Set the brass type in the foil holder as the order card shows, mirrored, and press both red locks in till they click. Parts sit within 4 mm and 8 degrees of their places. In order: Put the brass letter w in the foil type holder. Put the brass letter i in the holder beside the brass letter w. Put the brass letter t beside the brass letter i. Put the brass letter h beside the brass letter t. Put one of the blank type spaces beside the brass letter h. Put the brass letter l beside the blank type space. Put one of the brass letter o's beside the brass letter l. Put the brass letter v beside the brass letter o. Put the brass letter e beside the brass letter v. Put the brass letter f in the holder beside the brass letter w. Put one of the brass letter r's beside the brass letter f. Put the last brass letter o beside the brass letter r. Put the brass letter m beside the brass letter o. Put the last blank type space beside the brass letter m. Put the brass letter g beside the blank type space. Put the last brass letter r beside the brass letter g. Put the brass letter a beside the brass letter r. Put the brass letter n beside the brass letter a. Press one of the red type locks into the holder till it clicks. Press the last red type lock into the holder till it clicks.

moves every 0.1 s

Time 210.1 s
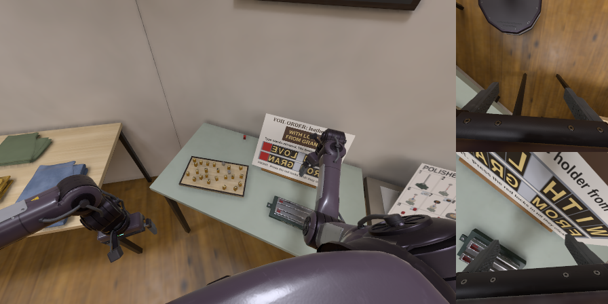C549 R600667368500600500594500533110e564619285 L422657294500600500406500466110e375563242 E480548

R500499499 L500499499500500500460
R503497495500501500500 L495497498500502500460
R509493488500503500500 L486493496500504500460
R517488478500505500500 L475487494501508500500
R524483469501508500500 L464481491501512500460
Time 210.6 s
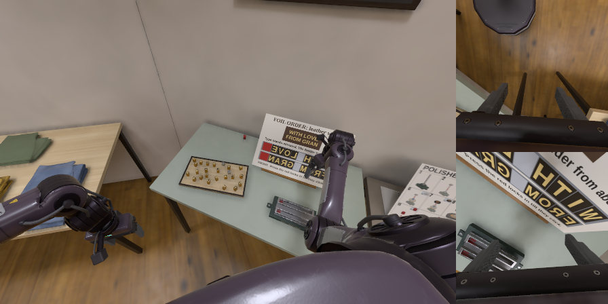C549 R606663361500600500596500528110e564620282 L414653292500600500403500476073e373561237 E480548

R530479461501510500500 L454477489500515500460
R535477456500511500500 L448474488500517500460
R538476455499512500500 L445473489500518500460
R538476456499512500500 L445473489499518500468
R536477458499512500500 L449474490499517501500
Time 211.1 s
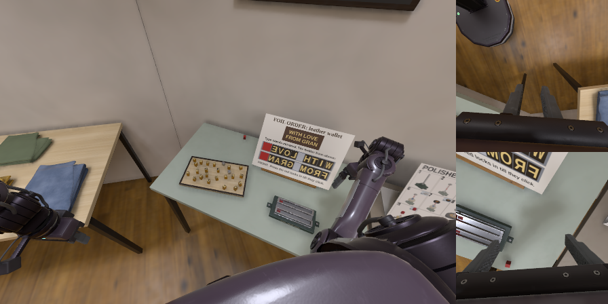C549 R625651338500600500600500506110e567622274 L385639287501600500400501508030e370554219 E480548

R533479462500511500500 L454477490500516501500
R527483469500508500500 L463481492500513500500e500491488
R519488477499506500500 L473486494500509500500e501490495
R511493487 L484492496500505501500e501493499
R505497495500501500500
